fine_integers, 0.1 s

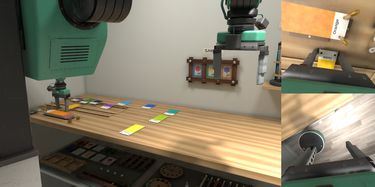R 362 -449 321, 0 0 -100, 0 -100 0, 110. L 314 623 20, 1 0 -100, -30 95 0, 68. Base. Camera -257 -757 424, 64 73 -22, 75 -66 -1
36234,-44869,32108,-31407,-8,28,11000,31423,62261,2019,-4736,30967,44,6847,0,0,0

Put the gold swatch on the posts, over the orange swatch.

36246,-44847,32111,-31402,-7,17,11000,31449,62260,2045,-4730,30966,41,5047,1,-12,-3
